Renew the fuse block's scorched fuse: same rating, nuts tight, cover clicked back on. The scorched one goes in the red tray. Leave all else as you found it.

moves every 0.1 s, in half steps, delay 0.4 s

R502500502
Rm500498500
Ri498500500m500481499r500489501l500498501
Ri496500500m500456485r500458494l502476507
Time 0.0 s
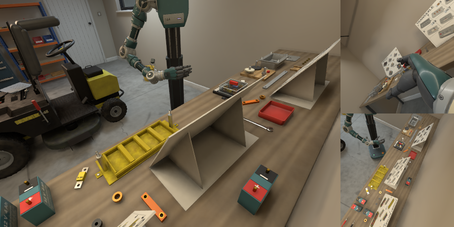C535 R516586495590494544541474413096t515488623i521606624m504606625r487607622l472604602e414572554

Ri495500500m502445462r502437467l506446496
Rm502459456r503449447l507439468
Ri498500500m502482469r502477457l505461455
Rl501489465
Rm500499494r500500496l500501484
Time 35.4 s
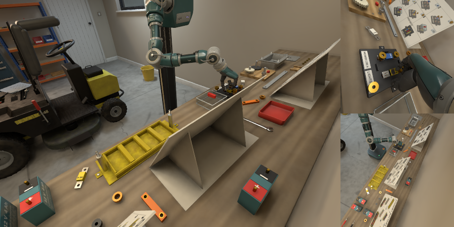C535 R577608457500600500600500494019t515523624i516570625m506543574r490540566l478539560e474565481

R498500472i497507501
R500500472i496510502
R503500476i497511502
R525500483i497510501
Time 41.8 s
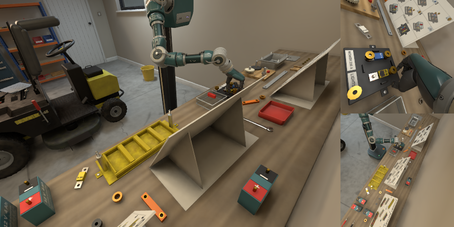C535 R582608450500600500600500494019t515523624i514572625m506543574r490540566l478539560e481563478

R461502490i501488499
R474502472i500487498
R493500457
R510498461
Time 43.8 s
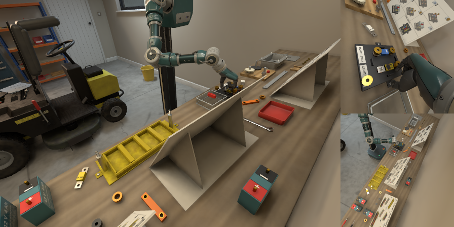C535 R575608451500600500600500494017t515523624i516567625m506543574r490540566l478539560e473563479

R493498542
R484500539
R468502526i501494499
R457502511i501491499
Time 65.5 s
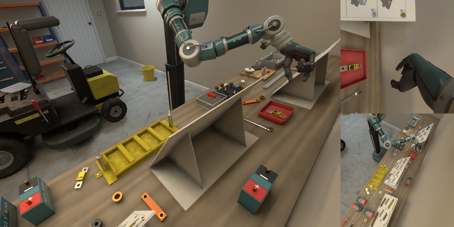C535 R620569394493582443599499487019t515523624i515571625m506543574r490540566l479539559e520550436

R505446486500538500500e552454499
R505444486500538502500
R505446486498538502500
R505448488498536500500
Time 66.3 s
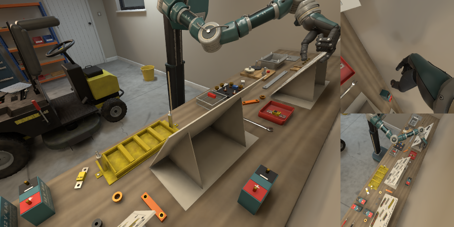C535 R621547388463582456577500436019t515523624i515571625m506543574r490540566l479539559e541535438

hold
hold
hold
R491506511500492500500t500501500i500499500
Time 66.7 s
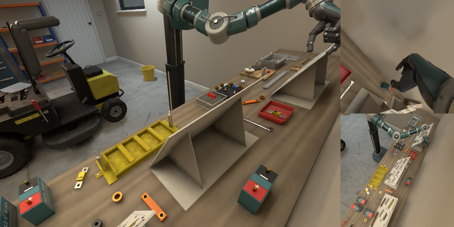C535 R621541386457582462566500425019t515523624i515571625m506543574r490540566l479539559e548527440

R481516523502482500500t501504499i501495499m500500499r500500499
R468526532504472500500t500501500i500499500m499500500r500500499
R462532540504466500500t501505499i501494499m500500499
R459534544504464500500t501512497i501488497m500500497r500500497l500500498
R459536544506464498500t500501500i500498500m500500501r500500501l500499500
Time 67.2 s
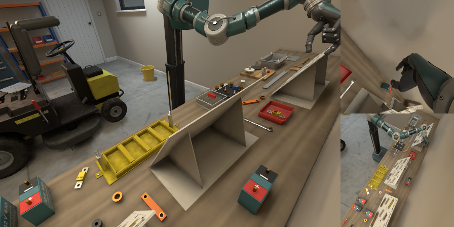C535 R620542387459582461569500427019t515523624i515571625m506543574r490540566l479539559e547528439

R459536544506464498500t499495502i499506502r500500501
R459536544506462500500i499509502
R459536544506462500500l500500501
R459536542506462500500
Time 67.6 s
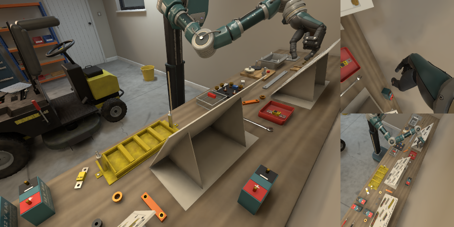C535 R611550395471584454586502449005t516532622i516561623m506543572r490540564l479539558e530543436

R457536541506464500500
R457536541506464500500
R459536544506464498500
R459536542506462498500
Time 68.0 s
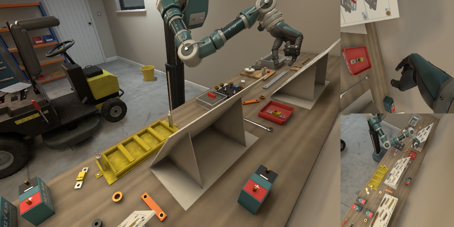C535 R604556403482585451596503471017t515524625i515570625m506543575r490540566l479539559e519550436

R459536542506462500500
R459536542506462500500
R459536542506464498500
R458536539506464498500
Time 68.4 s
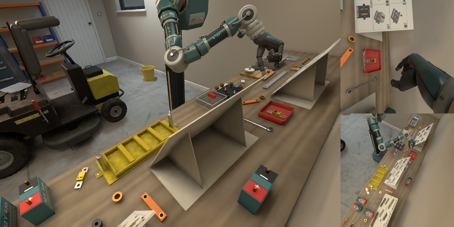C535 R595565412498587451600503500017t515524625i515570625m506543575r490540566l478539560e499556437

R460536540506464500500
R462534538506464500500
R466530534506468500500
R472524526504474498500
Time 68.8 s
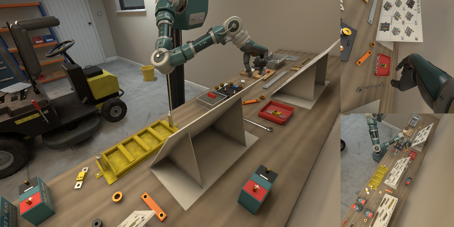C535 R587573420511589456596502527017t515524625i515570625m506543575r490540566l478539560e483556438

R485514517
hold
hold
hold
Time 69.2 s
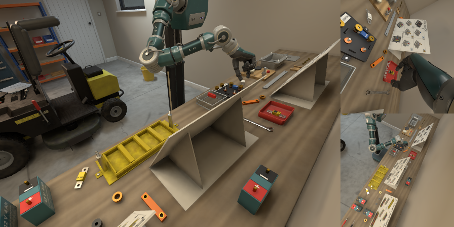C535 R580579427520590462588500548017t515524625i515570625m506543575r490540566l478539560e472554439

hold
R500498504500498500500
B500498499
B500494497
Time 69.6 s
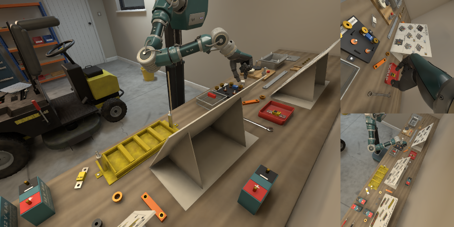C535 R580580427521590463587500549017t515524625i515570625m506543575r490540566l478539560e471554439

B501489495
B502484493
B502479491
B502474490
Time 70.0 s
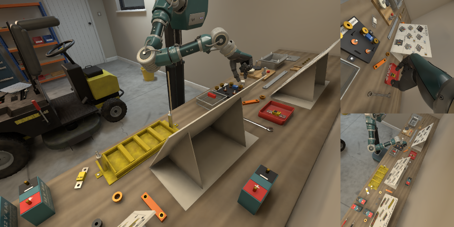C535 R579580427522591463587500550017t515524625i515570625m506543575r490540566l478539560e471554439

B503470488
B503467486
B503464484
B504460482
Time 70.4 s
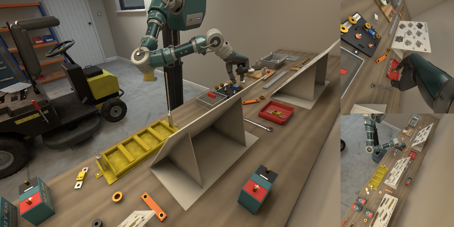C535 R572580420521591463588500548017t515524625i515570625m506543575r490540566l478539560e465553436

B504456481
B504453480
B504451479
B504449478
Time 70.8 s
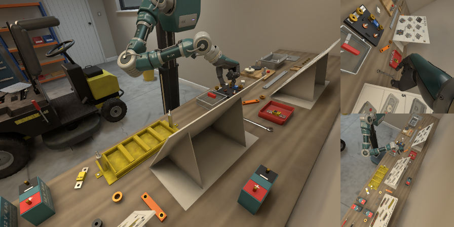C535 R557580408519591462590500544017t515524625i515570625m506543575r490540566l478539560e451553428

B504447477
B505445476
B505444475
B505443475
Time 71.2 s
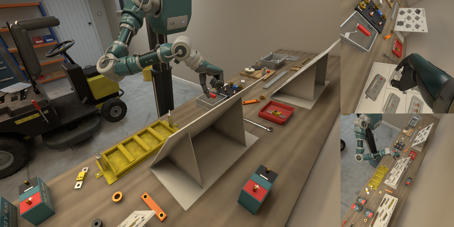C535 R532580390517591461592500538017t515524625i515570625m506543575r490540566l478539560e426553416

B504442476
B505442476
B505443475
B505444475
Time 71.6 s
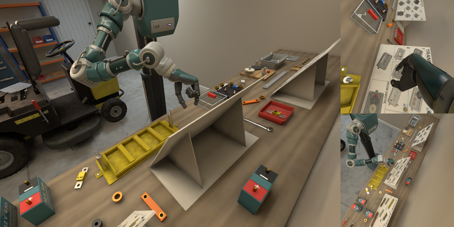C535 R505580372514591460595500532017t515524625i515570625m506543575r490540566l478539560e401554406

B504445476
B504447477
B504449478
B504451479
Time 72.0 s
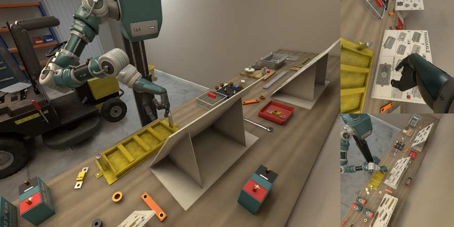C535 R480580359511591459597500526017t515524625i515570625m506543575r490540566l478539560e382554400

B504453480
B504456481
B504459482
B503463484
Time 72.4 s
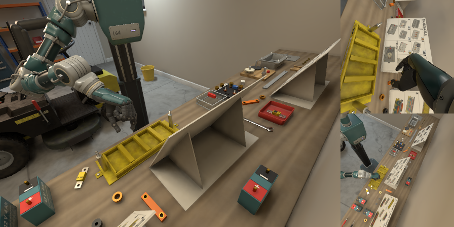C535 R453580346509591458598500519017t515524625i515570625m506543575r490540566l478539560e357554393

B503467486
B503471488
B503475489
B502479491
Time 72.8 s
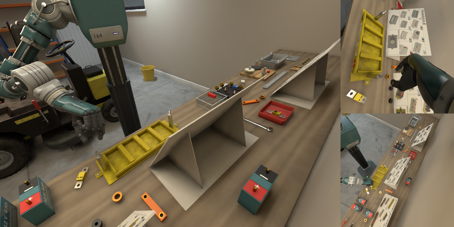C535 R430580337506591458599500514017t515524625i515570625m506543575r490540566l478539560e336554389

B501484493
B501488495
B501493497
hold
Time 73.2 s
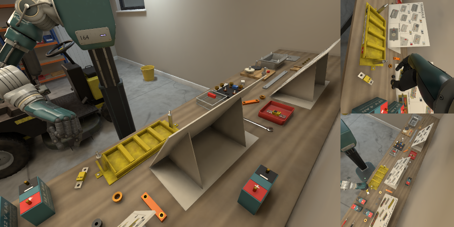C535 R415580331505591458599500511017t515524625i515570625m506543575r490540566l478539560e322554387

hold
hold
hold
hold
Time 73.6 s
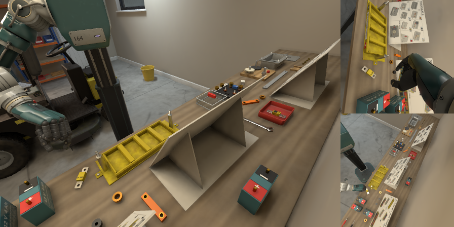C535 R409580330504591458600500509017t515524625i515570625m506543575r490540566l478539560e316554386

R502520502496500500500
R504544504492500500500
R506570506488502499500
R506584506484502499500
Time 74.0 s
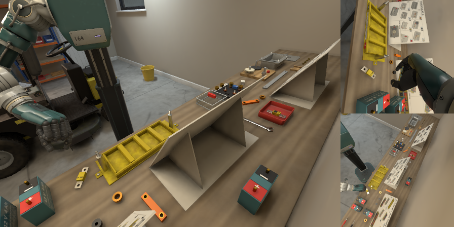C535 R410580330504590458600500509017t515524625i515570625m506543575r490540566l478539560e316554386

R506592508484502499500
R506586506484502499500
R506568504486502499500
R504546504
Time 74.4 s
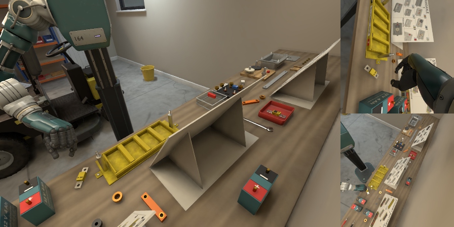C535 R410593330504587451600500508017t515524625i515570625m506543575r490540566l478539560e316558392

R502524504496500500500
hold
hold
hold
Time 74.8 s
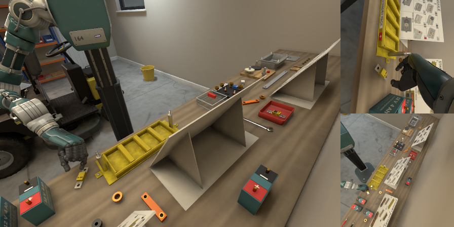C535 R411606330504583444600500507017t515524625i515570625m506543575r490540566l478539560e317562398

hold
R500514500
R500532500
R502538502
R502534502
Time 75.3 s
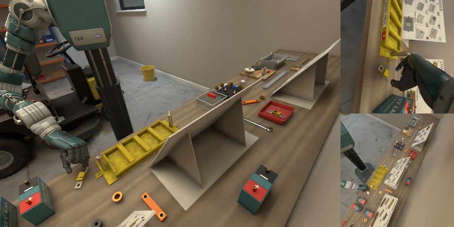C535 R411608330504582443600500507017t515524625i515570625m506543575r490540566l478539560e317563399

R500526502
R500518504
R502508504
hold
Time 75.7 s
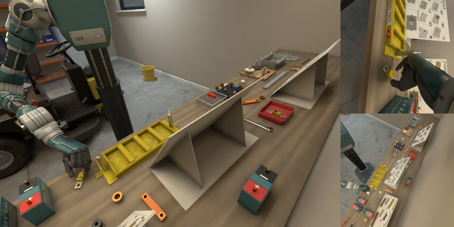C535 R411614330504582443600500507017t515524625i515570625m506543575r490540566l478539560e318564400

hold
hold
Rt500507500i499495500
hold
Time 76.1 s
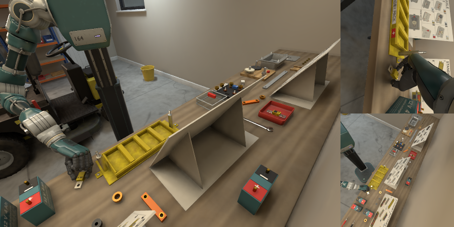C535 R411618330504582443600500507017t515524625i515570625m506543575r490540566l478539560e319565400

Rt500507500i500495500
Rt500506500i501494500
Rt500501500
Rt501508498i501492498m500500499r500500499l501500499
Rt502516494i502485495m500500497r500500497l501500497
Rt502523491i503480492
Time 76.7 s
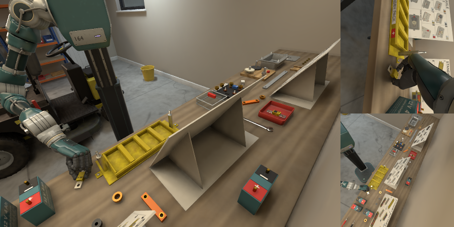C535 R411617330504582443600500507009t515530625i515566626m506543575r490540566l478539560e319565400

R500496502m500500497r500500497l501500497
R500488502t502523492i503479492m500500497r500500497l501501497
R502472502i504479492m500500497
R502454502m500500497r500500497l500500498
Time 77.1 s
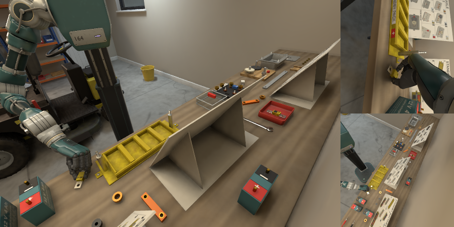C535 R411617330504582443600500507007t515532625i515563626m506543573r490540564l479539558e319565400

R502434502m500500497r500500497l500500498e490490493
R502416502
R504404502m500500497r500501498l500501498
R508400504
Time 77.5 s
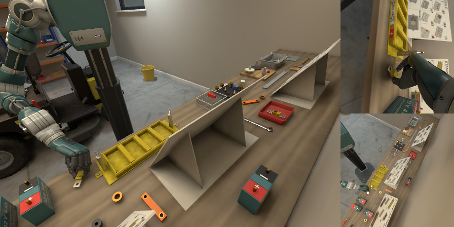C535 R411614330504582443600500507006t515533624i516564625m506544569r490540561l479540555e318564400

R523410515500494500500t503522492i502478492m500500497l500501499
R544424527500488500500m500501498r499501499l500501499
R564446538500484500500
R577468547500480500500
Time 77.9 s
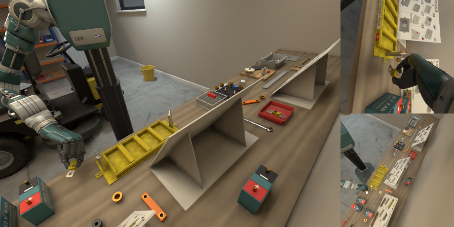C535 R411599330504582443600500507006t515533624i517564625m506544566r490540558l479540553e316562397

R579482549500478500500m500501499r500501499l500501500
R571488544500480500500
R550492533500486500500
R525496518
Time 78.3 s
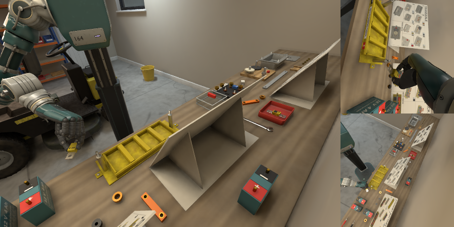C535 R419583335508582443599500514006t515533624i515564625m506544563r490541557l478541551e320560391

hold
hold
hold
hold
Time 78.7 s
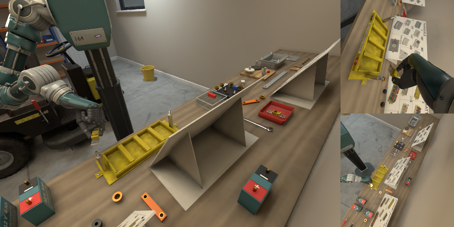C535 R433580343516582445596500527007t515533624i515564625m506545563r490542556l478542551e329563386

R502500502
R502502502
hold
hold
hold
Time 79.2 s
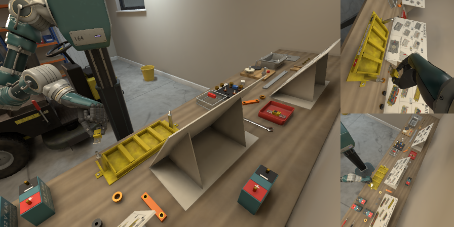C535 R434580344516582445596500528007t515533624i515564625m506545563r490542556l478542551e330563386

B500502501
B498507504
B496515507
B494524512
B493532516
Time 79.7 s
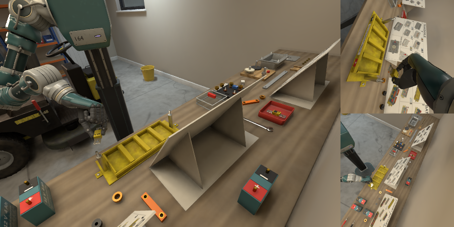C535 R434581343516582445596500528007t515533624i515564625m506545563r490542556l478542551e330563386

B491540520
B489546522
B487552525
B485557528
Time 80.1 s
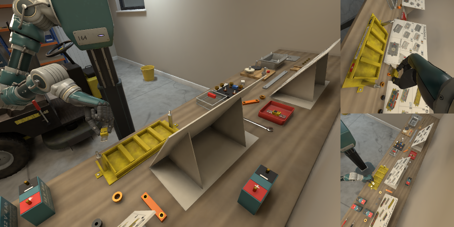C535 R440581347517582445595500530007t515533624i515564625m506545563r490542556l478542551e336564388

B484562531
B483566533
B482569534
B481571535
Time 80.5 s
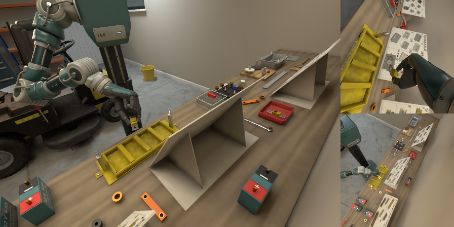C535 R464581359521582447593500536007t515533624i515564625m506545563r490542556l478542551e357564393

B481572536
B481572536
B481571535
B482569534
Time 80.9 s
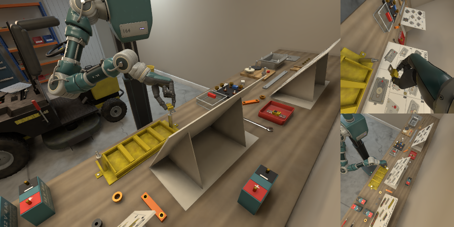C535 R501581383526582449589500545007t515533624i515564625m506545563r490542556l478542551e395563408

B483567533
B484563532
B485559530
B486553527
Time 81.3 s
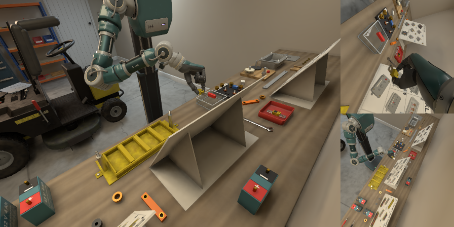C535 R534581411531582452584500554007t515533624i515564625m506545563r490542556l478542551e425563424

B488547523
B490540520
B492534517
B494526513
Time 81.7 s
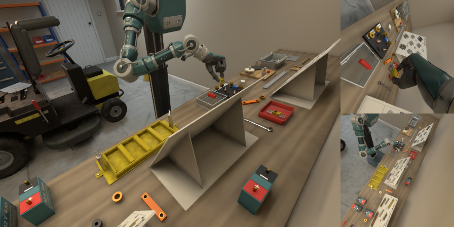C535 R560581437535582455579500562007t515533624i515564625m506545563r490542556l478542551e450563440

B496518509
B498509504
hold
hold
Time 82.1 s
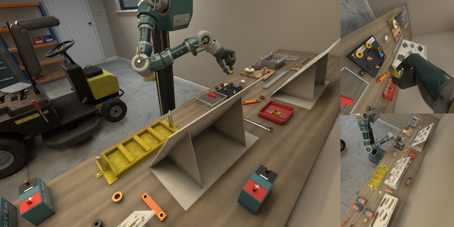C535 R574581453538582457576500566007t515533624i515564625m506545563r490542556l478542551e461563448

hold
hold
hold
R502522504
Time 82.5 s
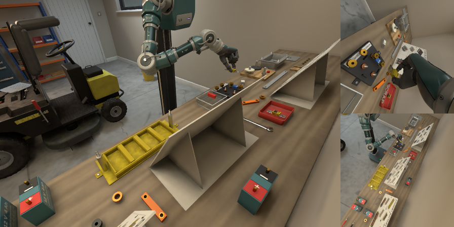C535 R578581458538582457574500567007t515533624i515564625m506545563r490542556l478542551e466563452

R502550504
R504578504
R506590504500502500500
R504586504
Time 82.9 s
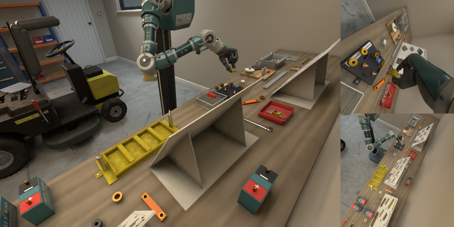C535 R578581458538582457574500567007t515533624i515564625m506545563r490542556l478542551e466563452

R502568504
R500546504
R500528504
R500514504
